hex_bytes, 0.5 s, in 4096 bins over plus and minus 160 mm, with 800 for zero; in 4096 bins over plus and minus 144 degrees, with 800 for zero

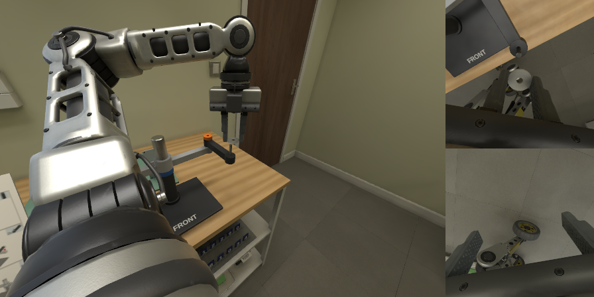R 336 507 -465, 0 100 0, -42 0 -91, 110. L 28 168 354, 0 100 0, 99 0 -10, 31. Base. Head 55 30. Camera 1224, 0 50 87, 100 0 0

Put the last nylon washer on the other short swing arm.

80080080080080080000091C7B08E5800800800FF9800800800800800
